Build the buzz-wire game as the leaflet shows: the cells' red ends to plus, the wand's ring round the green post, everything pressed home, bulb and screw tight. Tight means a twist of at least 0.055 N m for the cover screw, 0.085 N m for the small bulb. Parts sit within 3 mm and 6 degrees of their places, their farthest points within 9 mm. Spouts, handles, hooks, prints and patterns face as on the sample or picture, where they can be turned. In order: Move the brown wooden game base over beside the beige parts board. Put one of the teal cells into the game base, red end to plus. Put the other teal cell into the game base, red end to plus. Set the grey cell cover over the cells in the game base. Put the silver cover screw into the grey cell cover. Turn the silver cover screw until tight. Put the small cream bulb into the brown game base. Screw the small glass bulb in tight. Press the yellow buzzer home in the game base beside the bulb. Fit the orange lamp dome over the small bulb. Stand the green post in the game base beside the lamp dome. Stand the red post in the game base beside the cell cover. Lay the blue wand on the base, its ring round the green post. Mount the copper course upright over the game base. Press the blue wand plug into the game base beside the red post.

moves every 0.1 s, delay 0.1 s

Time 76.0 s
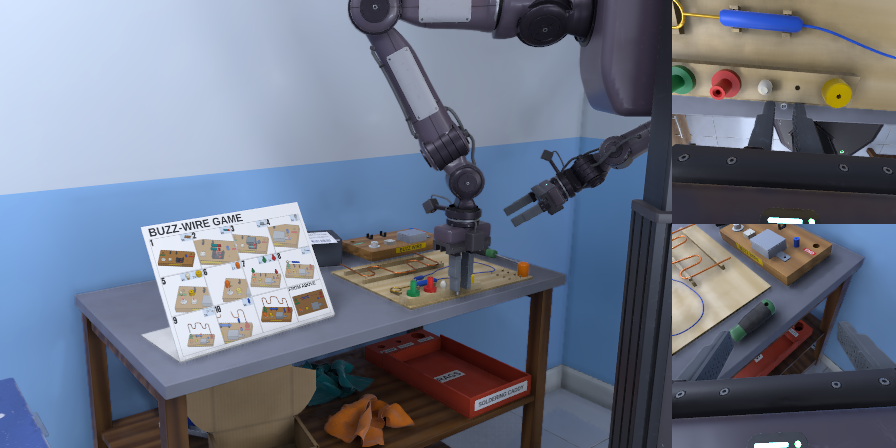C513 R607593662416555507509500600110e720511625 L561609572500600500584500555018e517475569

L501500499500500500482
hold
hold
hold
hold
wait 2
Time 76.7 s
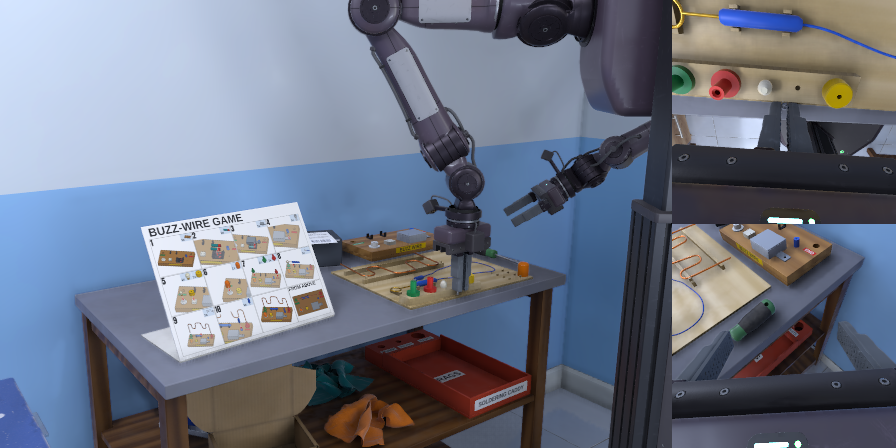C513 R607593662416555507509500600110e720511625 L562609571500600500584500555006e517476570

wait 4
L501499498
hold
hold
hold
L500497499
L500493499
L501489499
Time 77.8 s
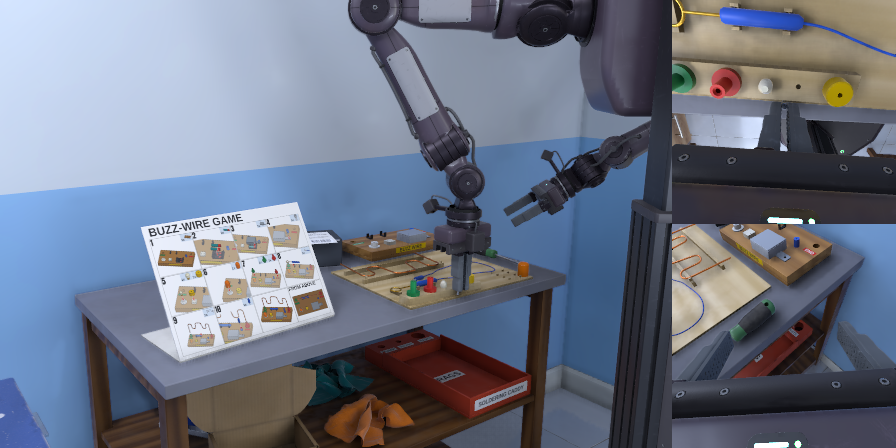C513 R607593662416555507509500600110e720511625 L561609571500600500584500555006e517475569

L501487502e501488496
L500484514500499500500e501486493
L500481528500498500500
L499479543500497500500
L499479552500497500500
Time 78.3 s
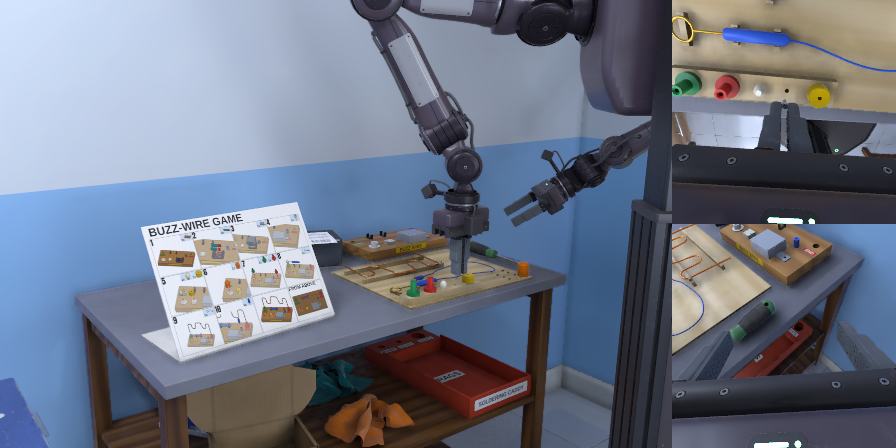C513 R607593662416555507509500600110e719511625 L561601578500600500583500556006e518468565

L498482556500496500500
L498486557499496500500
L498489558499497500500
L499491559500497501500
L499494559500497501500
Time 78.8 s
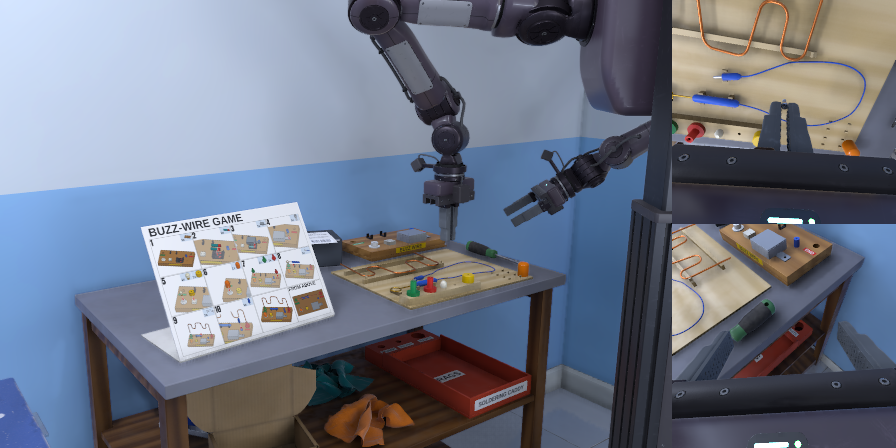C513 R607593662416555507509500600110e719511625 L560592609501600500579499562006e518474570

L499496559500497500500
L499499559501497500500
L498502559501497501500e512519541
L498506559500497501500
L499510557500497500500
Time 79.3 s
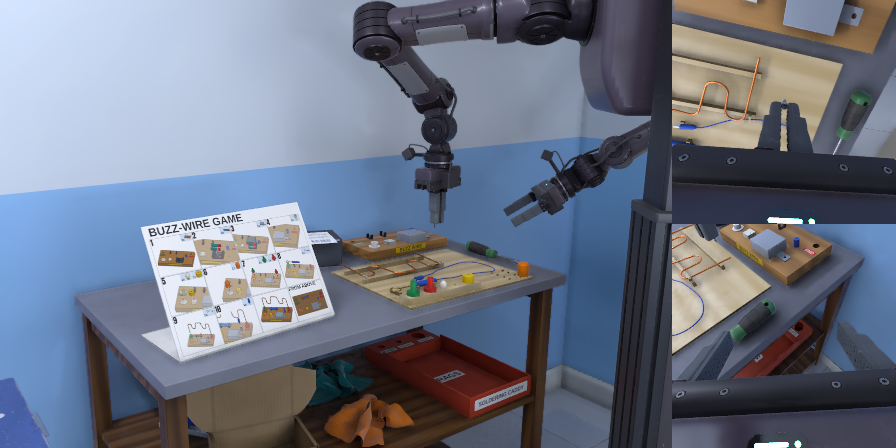C513 R607593662417555507509500600110e720511625 L559591642501600500575500566006e521485590

L500517548500497500500
L499520538501497501500
L499519523501498501500
L499516510
L500509502
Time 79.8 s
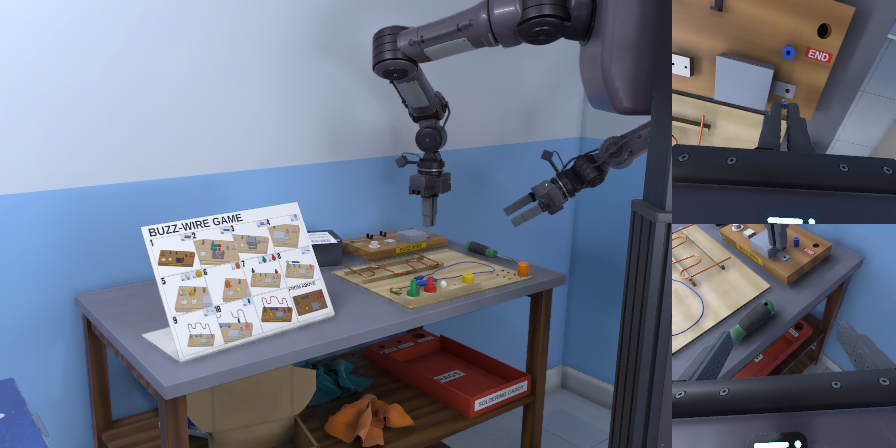C513 R607594662416555507509500600110e720511625 L558600667500600499571500570006e531495608

L500502499
hold
hold
L501500499
L501501499
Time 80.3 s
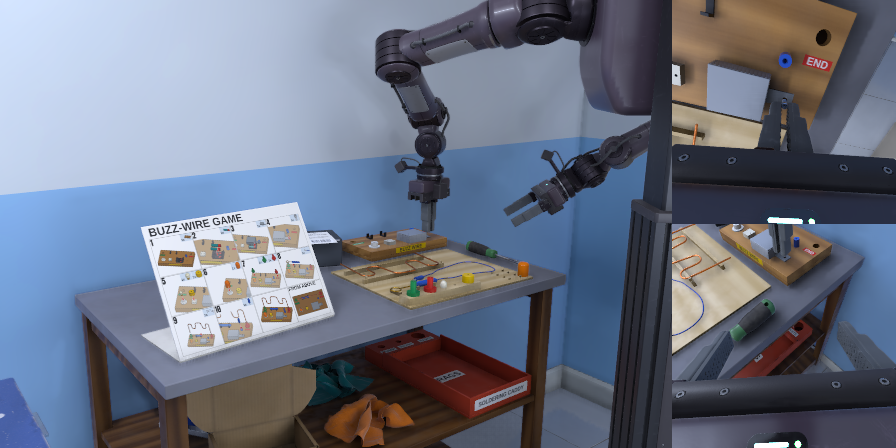C513 R607593662416555507509500600110e720511625 L558603667500600500571500570006e532496609

L501502498
L501502498
L501502499
L500501499
hold
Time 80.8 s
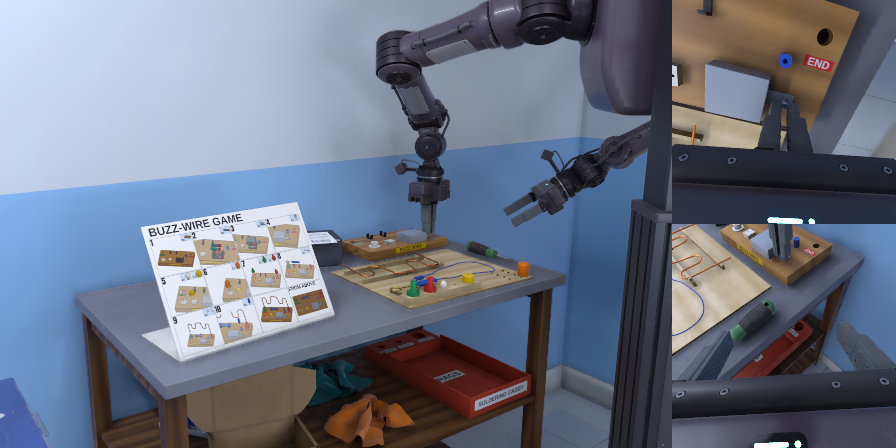C513 R607593662416554507509500600110e720511625 L558604667500600500571500570006e533497609

hold
L500501499500499500500
L499501499
L500501498
hold
L501501498
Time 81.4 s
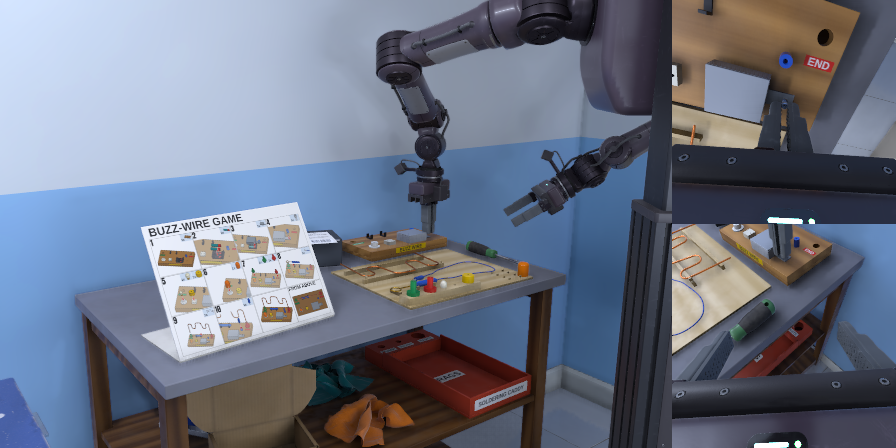C513 R607593662416554507509500600110e719511625 L558604667500600500571500571006e533497609

L502501498
L502501499
L502501500
L501501501
L500501501
L499501500
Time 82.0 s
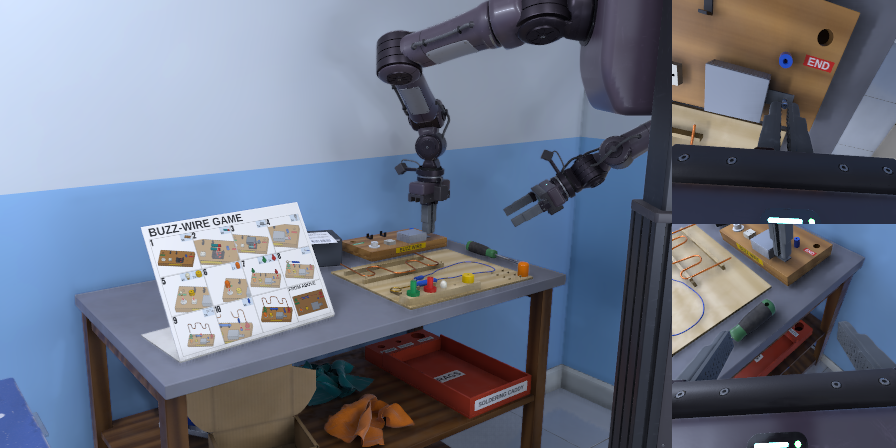C513 R607593662416554507509500600110e719511625 L558604667500600499571501571006e533497609

L499500498
hold
L502499498
L502499498
hold
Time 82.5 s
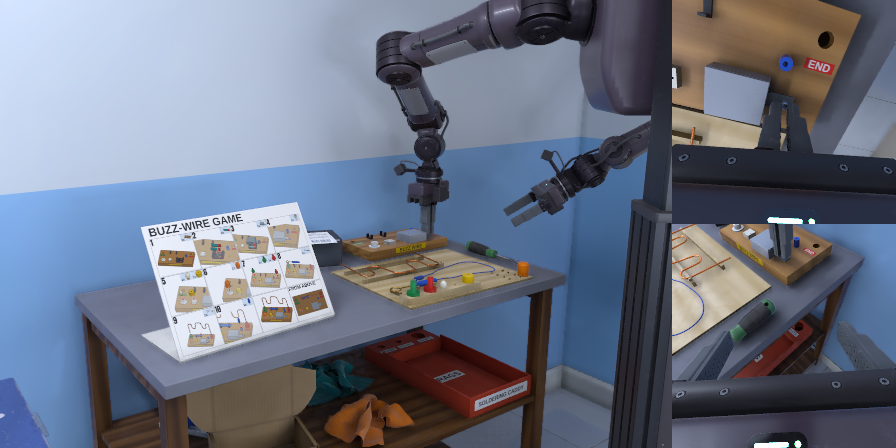C513 R607593662416555507509500600110e720511625 L558605667500600500571500571006e533497609

hold
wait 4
L501501499
L501503499500502500500
L500503498500513500500e502498504
L499500498501527500500
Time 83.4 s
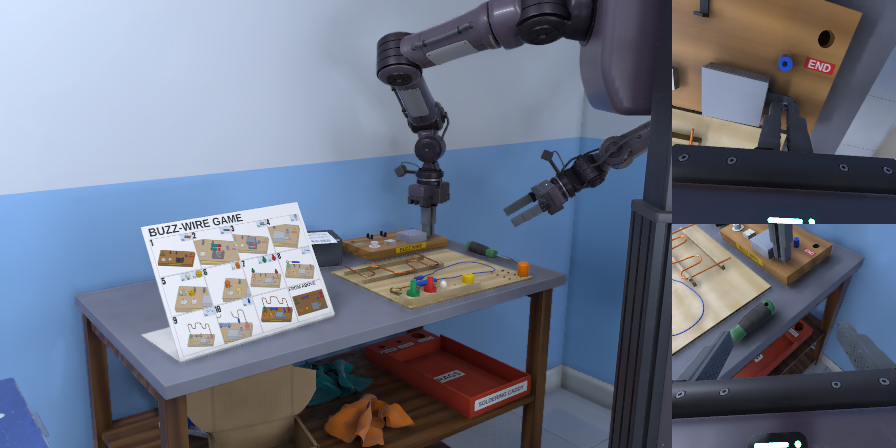C513 R607593662416555507509500600110e720511625 L558606667500600500573500568006e533497609

L498500498500541500500
L498500498500551500500
L497500498500556500500
L497500499500557500500e503492507
L497500499500556500500
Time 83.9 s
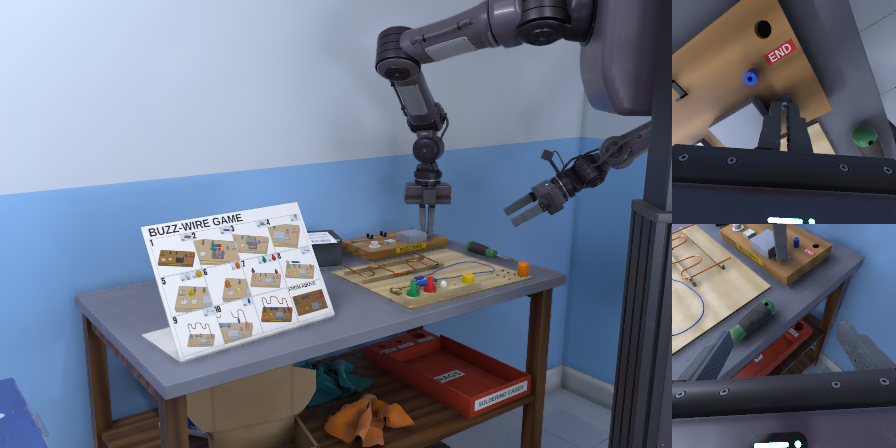C513 R607593662416555507509500600110e720511625 L557606667500600500599499487006e533495610

L497500500500556500500
L498500501500557500500
L498500501500557500500
L499500501500557500500e505493509
L499500502500556500500
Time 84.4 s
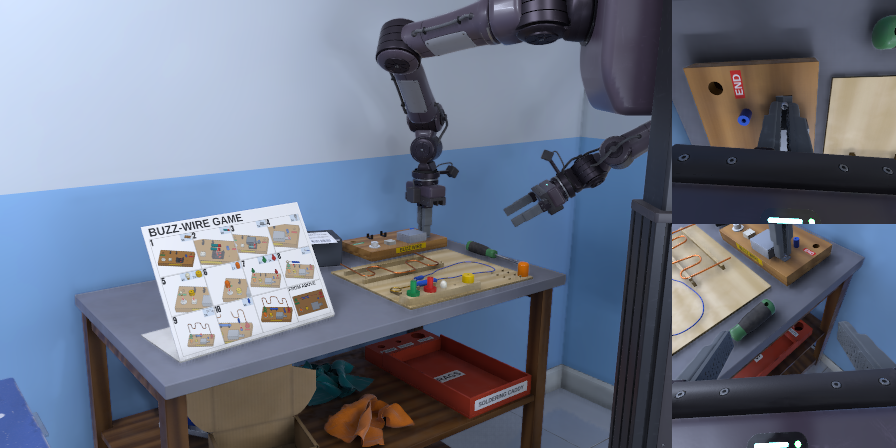C513 R607593662416554507509500600110e719511625 L556606668500600499536499407006e534491613

L500500502500556500500
L500500502500556500500
L501500502501557500500e507491510
L501499502501557500500
L502499501500557500500e506497508
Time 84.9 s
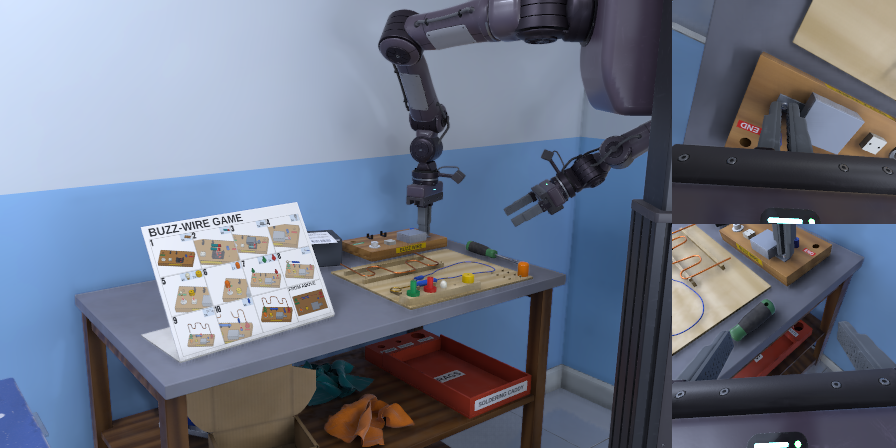C513 R607593662416554507509500600110e720511625 L556606669500600500435500424006e536487617

L502499501501556501500
L503499500501556500500e503501504
L503499500500557500500e502504501
L503499499500557500500
L503499498500556500500e502502502
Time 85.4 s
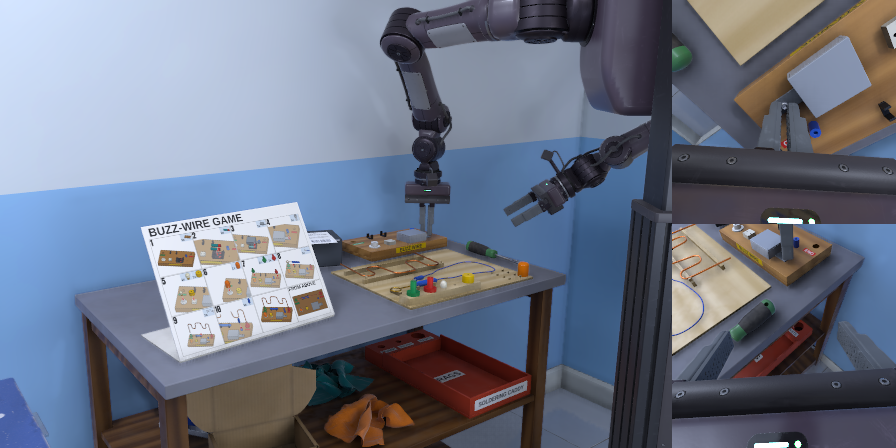C513 R607593662416555507509500600110e720511625 L557606670500600500402500521006e537485618

L503499498500556500500
L502499497500557500500e502500502
L502499497500557500500e500502499
L501498496500555500500
L501498497500544500500
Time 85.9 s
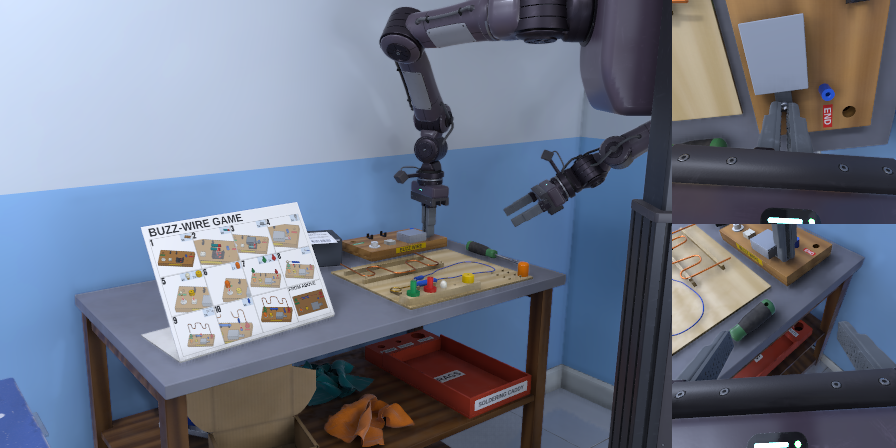C513 R607594662416555507509500600110e720511625 L558606669500600500472500596006e537485618

L501498498500532500510
L501498498500517500507
L501498499500506500500
hold
hold
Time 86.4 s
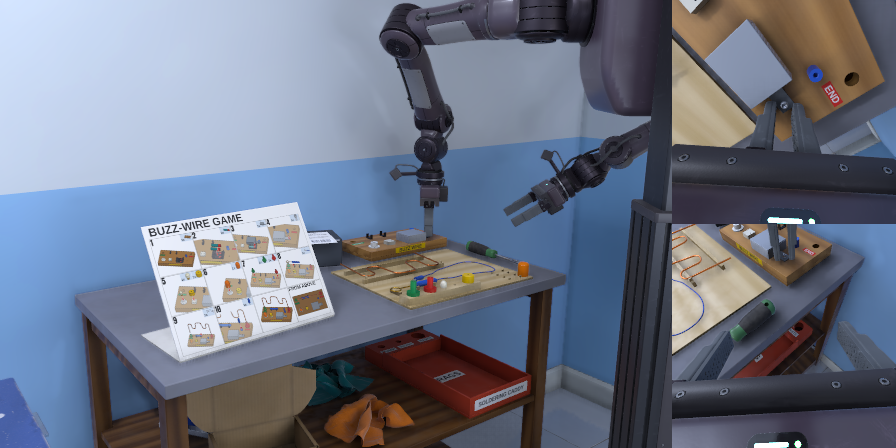C513 R607593662416554507509500600110e720511625 L558606668500600500512500599016e537483619

hold
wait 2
L498499499500487500500
L495499500500472500500
L496499499500458500500
L499499499501448500500
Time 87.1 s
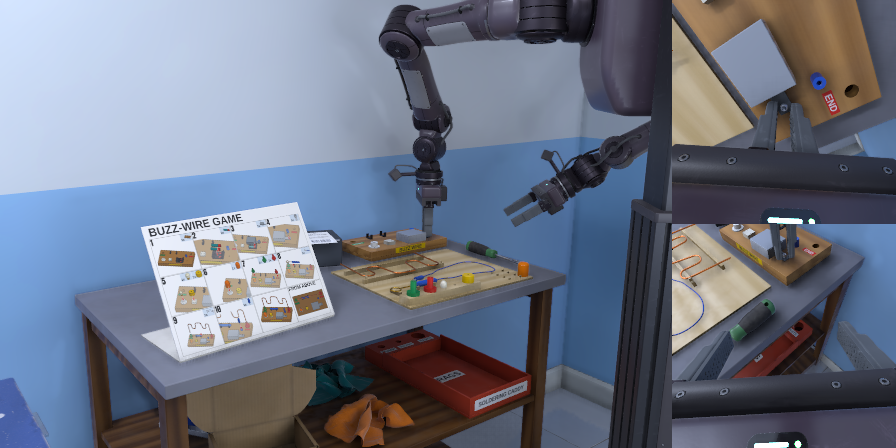C513 R607593662416554507509500600110e720511625 L557606668500600500492500600013e536484618

L500499499500445500500
L501499499500444500500
L501499499500444500500
L501499499500444500500
L501499499500443501500
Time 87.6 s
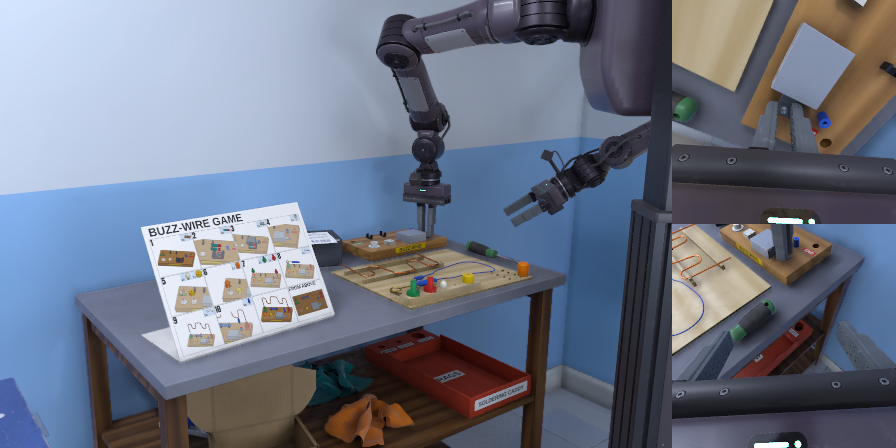C513 R607593662416555507509500600110e720511625 L557606668500600500410500544013e534489614

L501499498500443501500
L501499499500444500500e501507498
L500499499500444500500
L501499500500443500500
L501499499500444500500e501505499
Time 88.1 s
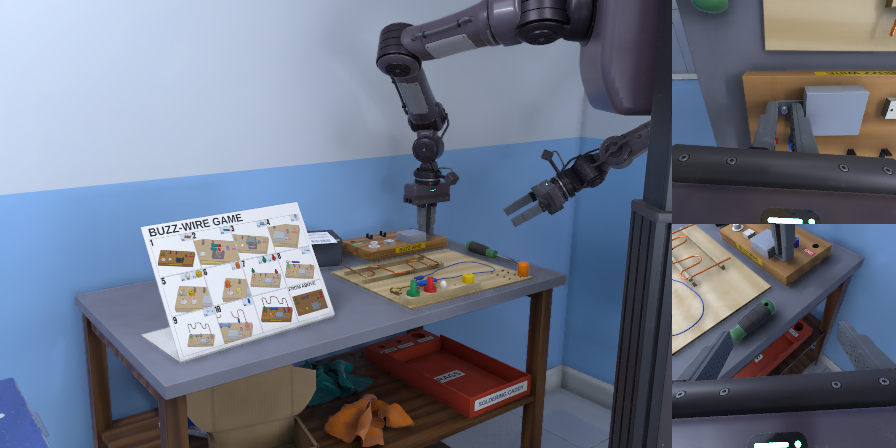C513 R607593662416555507509500600110e720511625 L557606668500600500419500442013e534493612

L501499499500444501500
L501499499500444501500
L501499498500443500500
L501499498500443500500
L501499499500444500500
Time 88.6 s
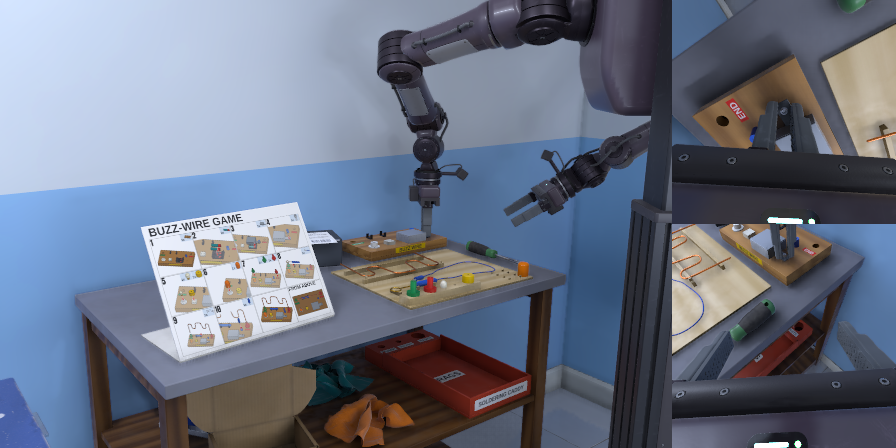C513 R607593662416554507509500600110e720511625 L557606668500600499512499401013e533497610

L501499499500444500500
L500499499500444501500e502505500
L501499499500443501500
L501499499500443500500
L501499499500444500500
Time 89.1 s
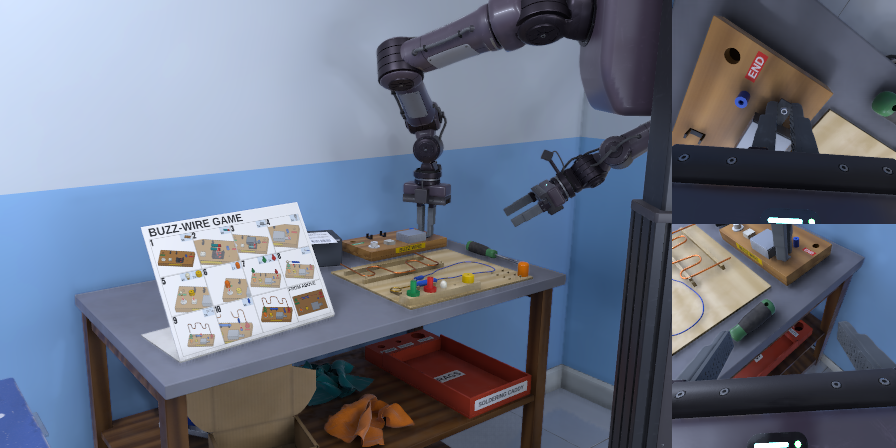C513 R607593662416555507509500600110e720511625 L557606668500600499593500463013e533500608

L501499499500444500500
L501499499500446500500e502505499
L501499499500455500500
L501498500501468500487
L501499499500483500500
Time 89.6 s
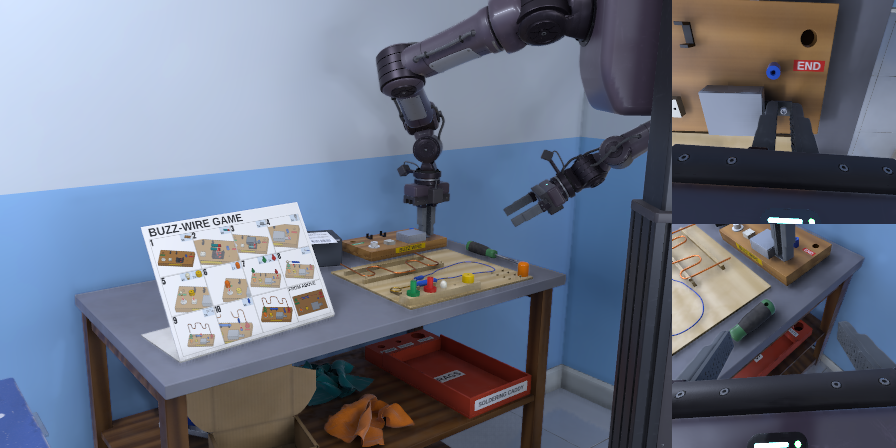C513 R607593662416555507509500600110e720511625 L557606668501600500581500558013e533503606

hold
hold
hold
hold
hold
hold
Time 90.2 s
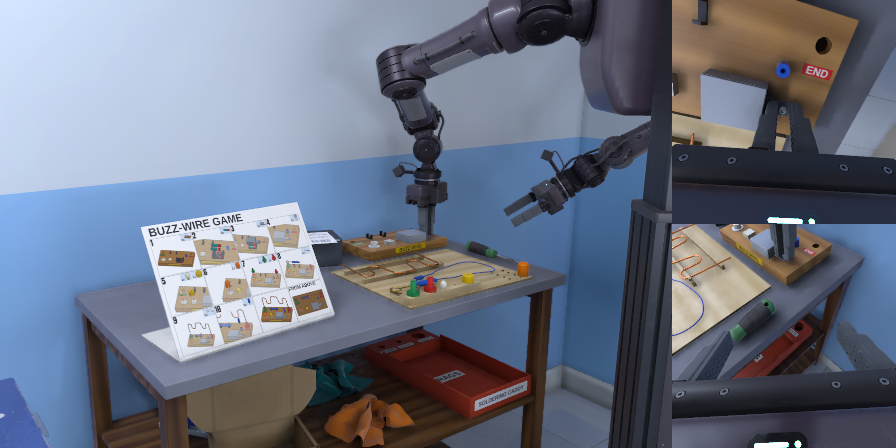C513 R607593662416555507509500600110e720511625 L557606668501600500572500570013e534504606

hold
hold
L501499499501502500500
L501499499501513500500
L501499499500526500500
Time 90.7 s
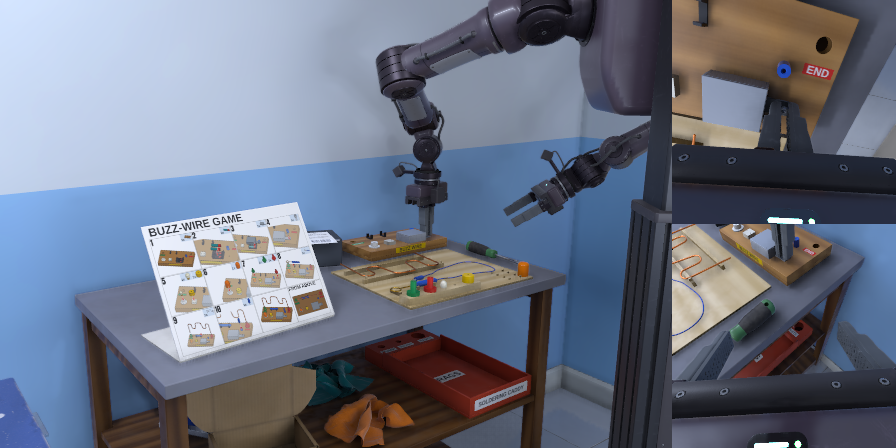C513 R607593662416555507509500600110e720511625 L557606668501600500574500567006e533504606

L501499499500540500500
L501499499500551500500
L501499499500556500500e501492506
L501499499500557500500
L501499499500556500500
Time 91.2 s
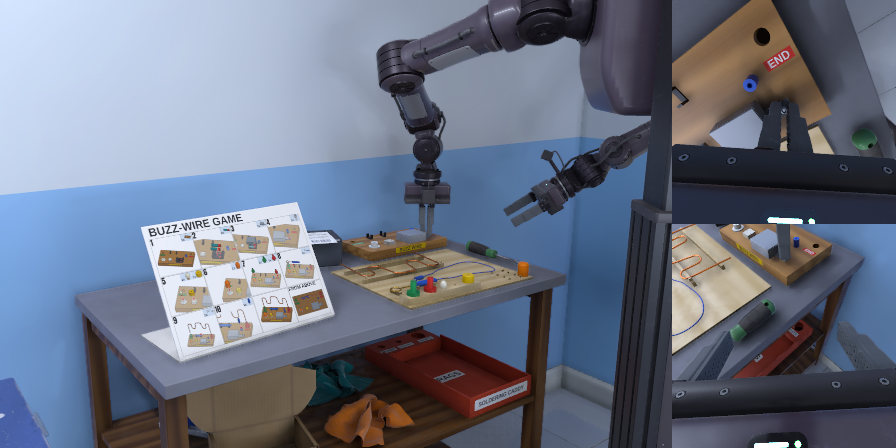C513 R607593662416555507509500600110e720511625 L557606668500600499599500486006e533501607

L501499499500556500500
L501499499500557500500
L501499499500557500500
L501499499500556499500e502493507
L501499499500556499500
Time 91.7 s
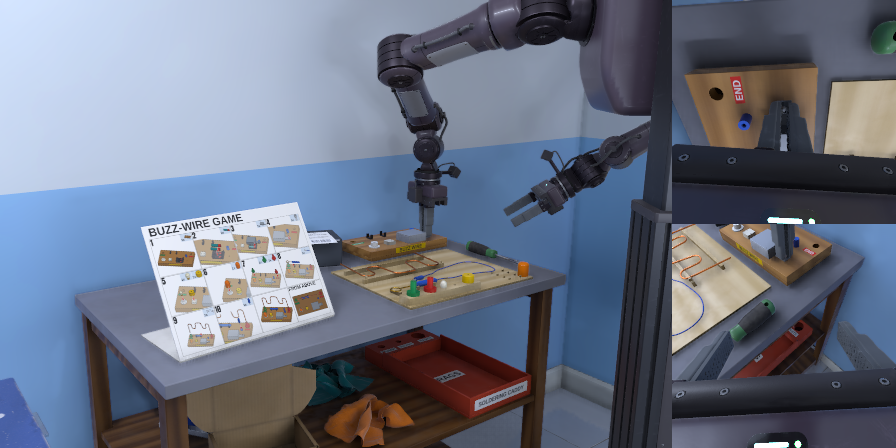C513 R607593662416555507509500600110e720511625 L557606668499600499535500406006e533498609

L501499499500556500500
L501499499500556500500
L501499499500557500500
L501499499500557500500
L501499499500556500500e503492507
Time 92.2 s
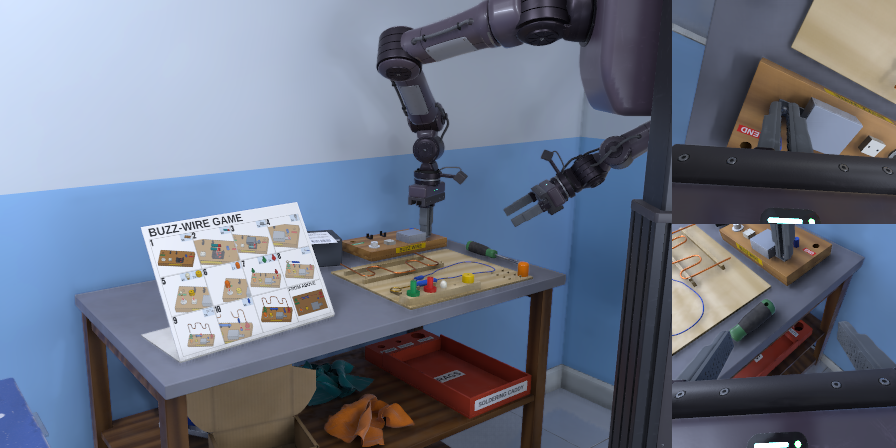C513 R607593662416555507509500600110e720511625 L557606668499600500434499424006e534495611

L501499499500556500500
L501499499500557500500
L501499499500557500500
L501499499500556500500
L501499499500556500500
